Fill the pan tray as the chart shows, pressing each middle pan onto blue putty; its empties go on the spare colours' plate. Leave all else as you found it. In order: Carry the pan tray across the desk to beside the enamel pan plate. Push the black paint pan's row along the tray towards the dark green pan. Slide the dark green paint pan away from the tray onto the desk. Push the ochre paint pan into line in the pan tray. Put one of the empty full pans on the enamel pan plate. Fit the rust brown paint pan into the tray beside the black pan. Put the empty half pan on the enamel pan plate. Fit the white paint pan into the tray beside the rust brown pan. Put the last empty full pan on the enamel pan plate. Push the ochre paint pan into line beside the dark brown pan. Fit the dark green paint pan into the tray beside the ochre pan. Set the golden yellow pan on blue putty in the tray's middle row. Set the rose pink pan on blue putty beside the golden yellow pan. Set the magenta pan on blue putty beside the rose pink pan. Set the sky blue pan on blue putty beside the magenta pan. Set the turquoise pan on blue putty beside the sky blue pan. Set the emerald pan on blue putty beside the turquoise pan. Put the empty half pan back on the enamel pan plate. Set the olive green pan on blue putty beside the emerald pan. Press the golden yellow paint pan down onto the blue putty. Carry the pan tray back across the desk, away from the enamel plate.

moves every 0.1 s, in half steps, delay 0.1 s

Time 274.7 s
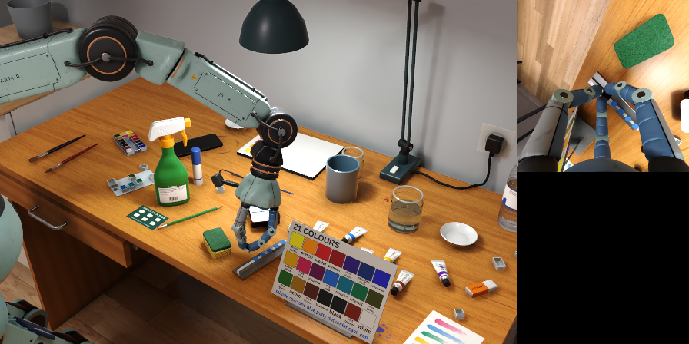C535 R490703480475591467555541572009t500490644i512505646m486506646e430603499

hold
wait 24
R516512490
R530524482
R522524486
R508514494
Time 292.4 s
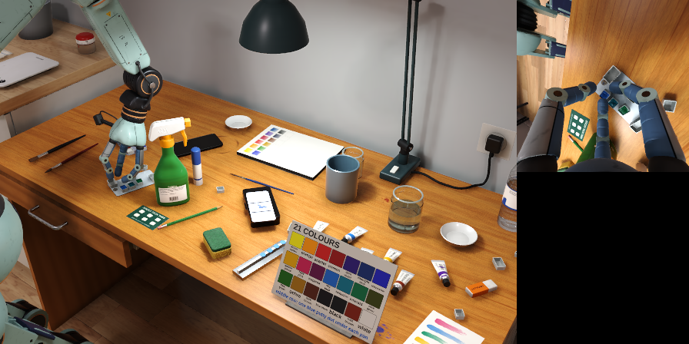C535 R408708550468591475571541557023t500480647i517510647m483510647e397573542

hold
hold
R502504494
R506508486
R506510490
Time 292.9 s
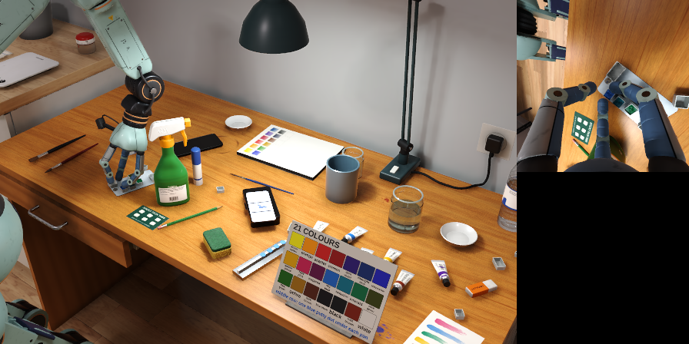C535 R408709548467591476573541554023t500480647i517510647m483510647e398574541

R502510496
R500510500
R500510500
hold
hold
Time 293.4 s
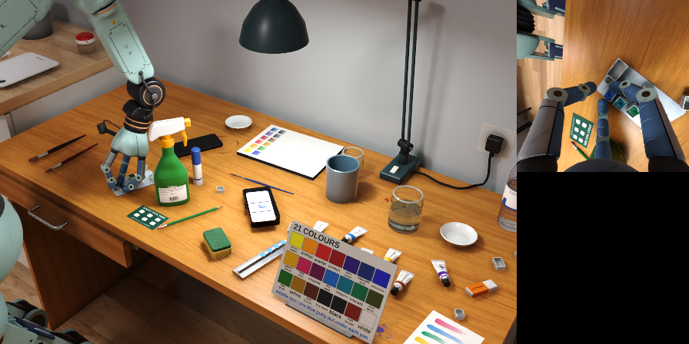C535 R409712547467591475573541554023t500480647i517510647m483510647e399576541

hold
R500500500t500505500i496498500m505497500
R502502502
Rt500505500i496498500m505497500
Rt500501500i499500500m502499499
R502500500t500503498i495498497m506497496
Rt500504497i493497496m508497495
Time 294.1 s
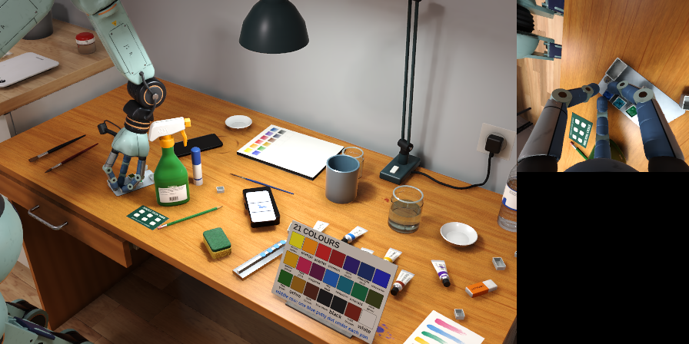C535 R409712547467591475573541554015t500485647i515508647m486507648e400576541

Rt500505497i492496496m508497496
Rt500503499
R500500502
R500496502
R500484500
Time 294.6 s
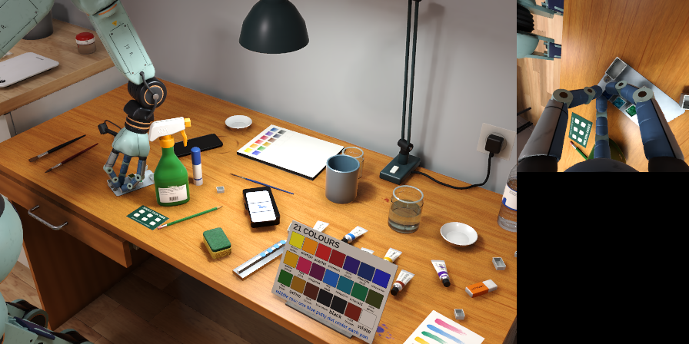C535 R409712547467591475573541554009t500490644i514505646m488504645e400576541

R504474500
R518474510498492500500
R532478522492484502500
R546476532488478502500
R558470538486472502500
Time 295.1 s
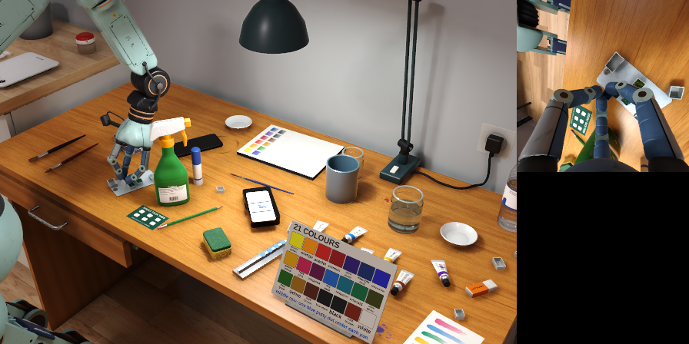C535 R413706549468590471570543557009t500490644i514505646m488504645e398574541

R566466540486468500500
R572464540484466500500
R572462538484466498500
R576462538484466498500
R578462534484466498500
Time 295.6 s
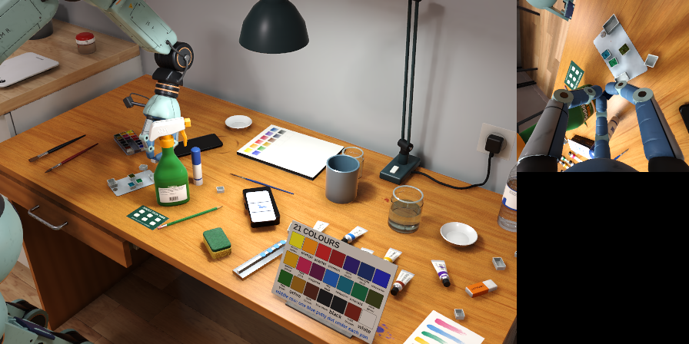C535 R432696559480585451551552569009t500490644i514505646m488504645e399583548

R582462530484466496500
R588462522486466496500
R590464510488468498500
R592466490492476500500
R590472470494484502500
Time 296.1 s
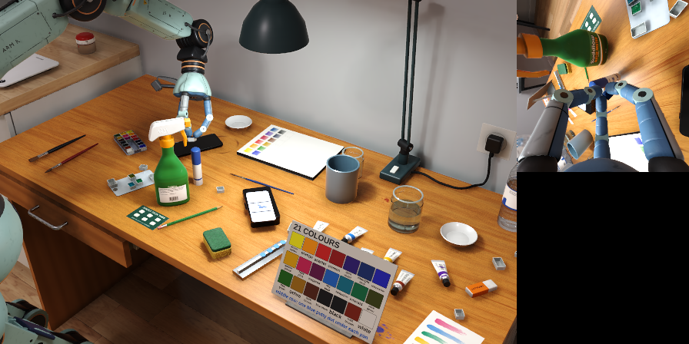C535 R456685566499577437529561574009t500490644i514505646m488504645e402595552

R582484444498492504500
R570498424502500506500
R560506414502506508500
R554516412498506508500
R548526410496506506500
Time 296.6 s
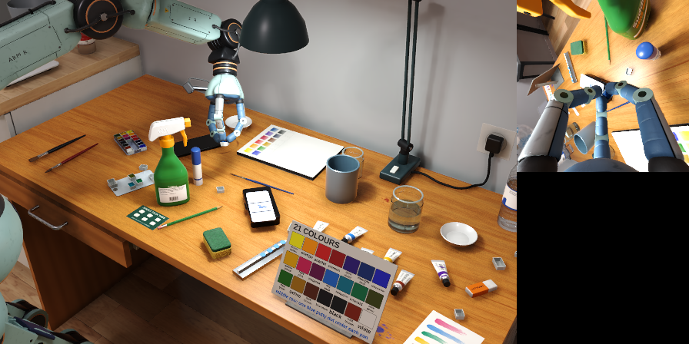C535 R477682550497577436522563574009t500490644i514505646m488504645e412602543

R540534410494508506500
R534542410492508504500
R530546412492508502500
R526544412496508502500
R524542408502508502500
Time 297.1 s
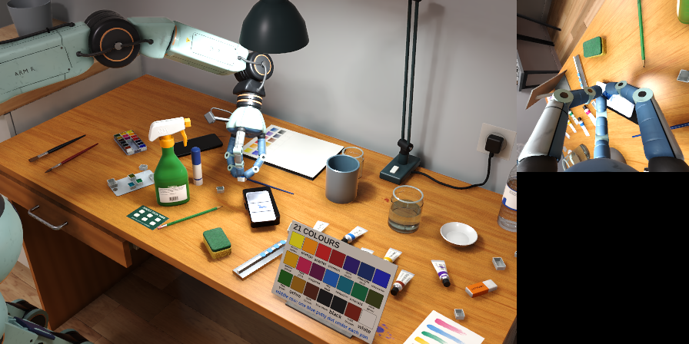C535 R487692525489573432524568569009t500490644i514505646m488504645e422613532

R524538404510508500500
R522532402516510498500
R520526404522510498500
R518520404528510496500
R516512416530510494500
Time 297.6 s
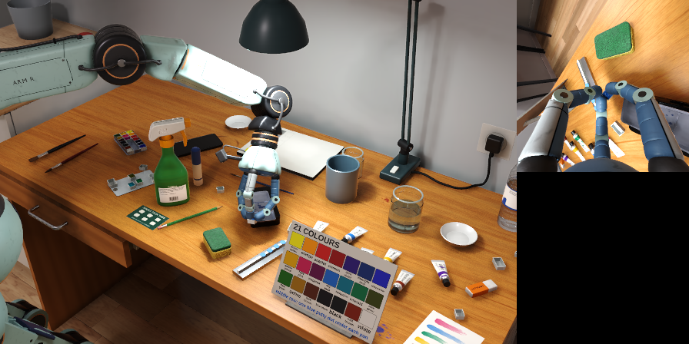C535 R493702499482580442530560574009t500490644i514505646m488504645e429613516

R512506432526508494500
R508504452520504494500
R504504468514502496500
R502500484508502498500
hold
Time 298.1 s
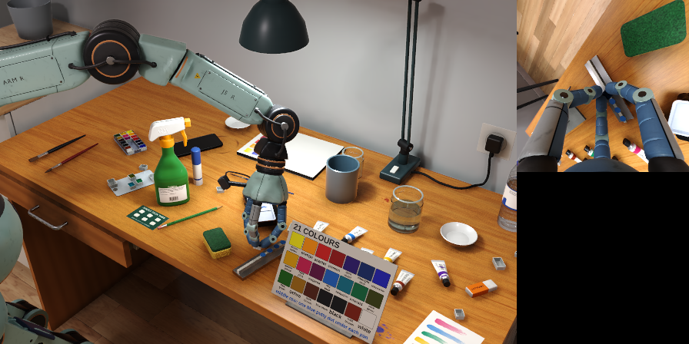C535 R496704482483591462537542583009t500490644i514505646m488504645e431606502

hold
hold
hold
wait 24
R508510496
R514518494
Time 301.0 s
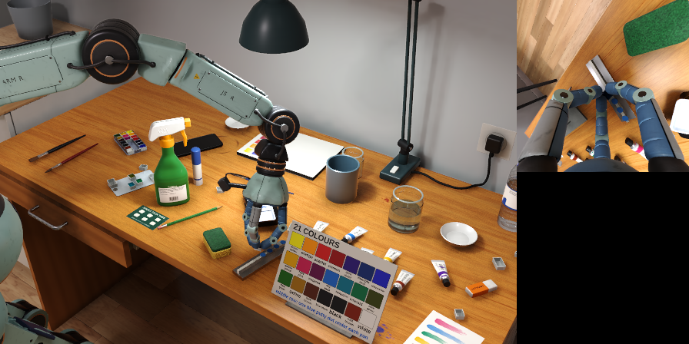C535 R496704482483591463538541583009t500490644i514505646m488504645e431605501

R510516496
R504512498
R502508500500500500500
R500506500
Rm507499498
